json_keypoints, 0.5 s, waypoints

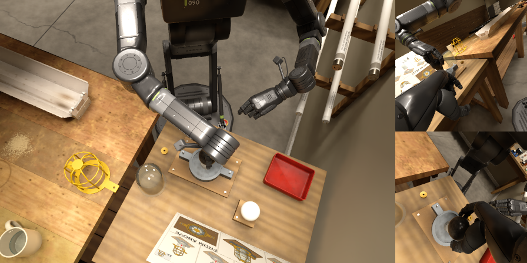R 519 -59 115, 25 -5 -97, -95 18 -26, 63, tips 15 8 124, 24 86 125, 6 85 125, -10 41 65, -21 39 59. L 347 123 58, -6 -35 -94, -36 88 -31, 27, tips 15 -18 124, 16 -76 125, 6 -44 74, -10 -40 66, -22 -39 60. Base. Camera 789 -173 947, -39 10 -91, 16 99 4
{"right": {"points": [488.5, -52.9, 231.0, 558.2, -66.5, 125.8, 479.5, -51.5, 104.4], "thumb": [14.6, 7.8, 124.3], "index": [23.9, 85.9, 125.4], "middle": [6.1, 85.5, 125.2], "ring": [-9.9, 40.9, 64.9], "little": [-21.2, 39.2, 58.9]}, "left": {"points": [353.3, 164.5, 170.6, 338.2, 143.4, 51.1, 355.2, 101.9, 65.6], "thumb": [15.2, -17.5, 124.2], "index": [15.5, -75.8, 125.5], "middle": [6.3, -43.6, 74.1], "ring": [-9.9, -40.0, 66.1], "little": [-21.5, -38.8, 59.7]}, "base": [0.0, 0.0, 0.000]}

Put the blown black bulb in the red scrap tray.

{"right": {"points": [510.9, -29.1, 231.4, 530.4, -97.9, 126.4, 508.6, -20.7, 104.7], "thumb": [14.7, 7.4, 124.3], "index": [23.9, 86.1, 125.4], "middle": [6.1, 85.7, 125.2], "ring": [-9.9, 39.9, 65.9], "little": [-21.2, 39.3, 59.8]}, "left": {"points": [353.2, 164.2, 170.8, 338.2, 143.3, 51.2, 355.3, 101.5, 65.8], "index": [15.9, -75.7, 125.4], "middle": [6.3, -44.0, 74.2], "ring": [-10.0, -40.1, 66.2], "little": [-21.0, -38.8, 59.1]}}
